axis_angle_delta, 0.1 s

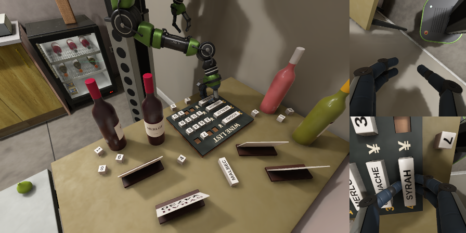R 412 -164 859, -4 2 -100, -86 50 4, 19, tips 0 -17 144, 12 19 146, -12 19 146. L 118 225 1044, 32 0 -95, -95 0 -32, 36, tips 0 27 145, 12 -26 146, -12 -26 146. Base. Camera 516 -819 1389, -28 64 -72, 92 40 -1

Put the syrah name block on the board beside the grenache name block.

right position: 0.0 0.0 -0.1; gripper: 2.0; thumb: 0.0 -0.1 0.0; index: 0.0 0.2 0.0; middle: 0.0 0.2 0.0
left gripper: 3.6; thumb: 0.0 -0.1 0.0; index: 0.0 0.0 0.0; middle: 0.0 0.0 0.0
base: 0.0 0.0 0.0
